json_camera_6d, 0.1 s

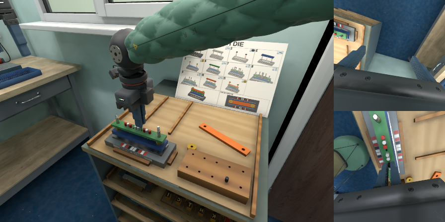R -79 31 502, 3 82 57, 45 -52 73, 7. L -427 -168 458, 3 83 56, -93 -19 32, 110. Base. Camera 431, -3 -83 -56
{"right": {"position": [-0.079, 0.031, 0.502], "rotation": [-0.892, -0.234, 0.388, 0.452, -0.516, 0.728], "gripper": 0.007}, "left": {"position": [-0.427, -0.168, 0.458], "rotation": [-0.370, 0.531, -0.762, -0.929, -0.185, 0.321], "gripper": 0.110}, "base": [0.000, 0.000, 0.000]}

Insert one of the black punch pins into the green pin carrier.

{"right": {"position": [-0.079, 0.035, 0.505], "rotation": [-0.892, -0.234, 0.388, 0.452, -0.516, 0.727], "gripper": 0.000}, "left": {"position": [-0.427, -0.168, 0.458], "rotation": [-0.370, 0.531, -0.762, -0.929, -0.186, 0.321], "gripper": 0.110}, "base": [0.000, 0.000, 0.000]}
